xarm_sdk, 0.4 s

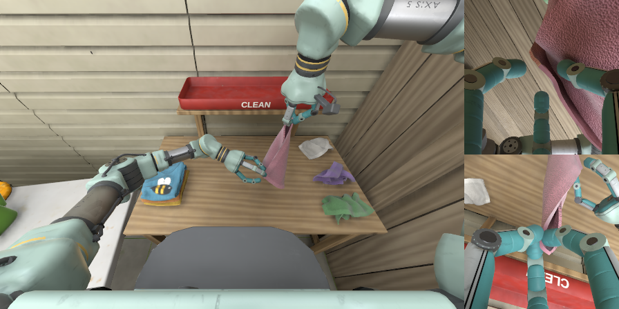R 472 -174 434, 18 -10 -98, 19 98 -7, 0, tips 0 -6 142, 2 7 141, -9 -4 142. L 447 -112 204, -33 -89 -31, 94 -35 0, 37, tips 0 27 146, 23 -13 146, -23 -13 147. Base. Head 0 48. Camera 106 -1 700, 67 0 -75, 0 -100 0
right.set_servo_cartesian([472.2, -173.6, 434.2, -175.9, 11.2, 169.9])
right.set_gripper_position(0)
right.move_thumb(0.0, -6.2, 142.4)
right.move_index(1.7, 6.8, 141.4)
right.move_middle(-9.1, -3.7, 141.7)
left.set_servo_cartesian([447.3, -112.3, 203.6, 179.6, 72.2, 69.1])
left.set_gripper_position(224)
left.move_thumb(0.0, 26.7, 146.5)
left.move_index(23.3, -13.3, 146.3)
left.move_middle(-23.1, -13.3, 147.0)
base.move(0.0, 0.0, 0.0)
head.move(0.0, 48.0)

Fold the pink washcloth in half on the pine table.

right.set_servo_cartesian([472.2, -173.7, 434.3, -175.9, 11.2, 169.8])
right.set_gripper_position(189)
right.move_thumb(0.0, 16.9, 125.5)
right.move_index(-23.7, -14.0, 113.3)
right.move_middle(24.2, -13.7, 113.6)
left.set_servo_cartesian([442.5, -128.4, 197.7, 180.5, 71.9, 69.8])
left.set_gripper_position(226)
left.move_thumb(0.0, 26.7, 146.7)
left.move_index(23.4, -13.4, 146.7)
left.move_middle(-23.3, -13.6, 147.1)
base.move(0.0, -0.1, 0.0)
